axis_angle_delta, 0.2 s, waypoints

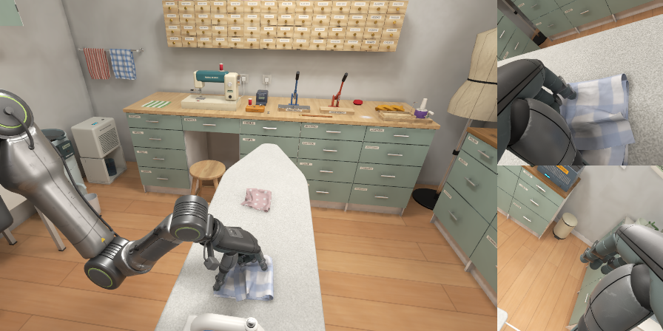R 708 44 1567, 0 0 -100, 100 0 0, 114, tips 18 -13 147, 25 124 148, 5 125 149, -15 125 145, -33 123 122. L 614 267 896, -1 -2 -100, -82 -57 2, 82, tips 18 12 147, 18 -124 148, 7 -52 88, -12 -48 79, -26 -47 71. Camera 686 -169 1469, -11 87 -48, 99 14 1

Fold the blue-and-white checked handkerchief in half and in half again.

right position: 0.0 0.0 0.0; rotation: -0.52 0.82 -0.26 0.1
left position: -0.4 -0.2 -0.1; rotation: -0.32 0.95 -0.06 0.3; gripper: 7.7; thumb: 0.0 -0.3 0.1; index: 0.0 0.5 0.2; middle: 0.0 0.0 0.0; ring: 0.0 0.0 -0.1; little: 0.0 0.0 0.0
